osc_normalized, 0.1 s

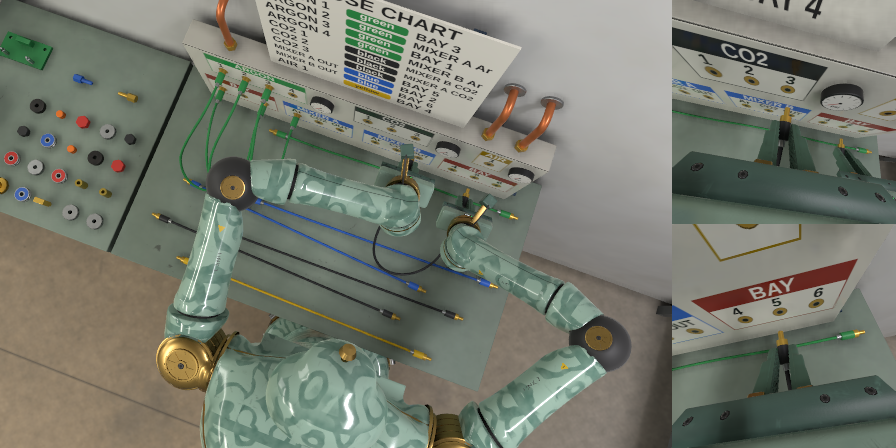R 581 -167 912, 64 0 -77, 1 -100 1, 15. L 583 -10 1028, 64 1 -77, 1 -100 -1, 15. Base. Camera 254 35 2072, 15 5 -99, 35 -94 0

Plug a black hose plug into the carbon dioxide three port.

[0.000, 0.000, 0.000, 0.000, 0.000, 0.000, 1.00, -0.001, -0.001, 0.004, 0.000, 0.000, 0.000, 0.99, 0.000, 0.000, 0.000]
